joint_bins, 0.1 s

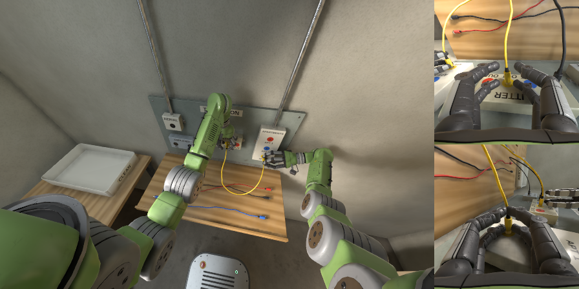R joints 22 45 -6 46 117 -137 -53, 599 -173 183, 1 93 -37, -4 37 93, 0, tips 18 -5 146, 18 5 146, -18 15 146, -18 -9 145. L joints -13 19 59 41 128 147 41, 598 43 274, 8 -14 -99, 11 99 -13, 24, tips 18 20 147, 18 -20 146, -18 -20 147, -18 20 146. Torso joints 829. Base. Head 9 48. Camera 109 11 824, 66 11 -74, 16 -99 0

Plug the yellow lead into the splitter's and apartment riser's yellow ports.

128 127 129 130 129 127 129 45 128 123 129 128 134 130 128 133 130 128 123 130 130 110 141 140 125 131 126 49 128 128 128 128 128 128 128 128 128 128 128 128 128 128 128 128 128 128
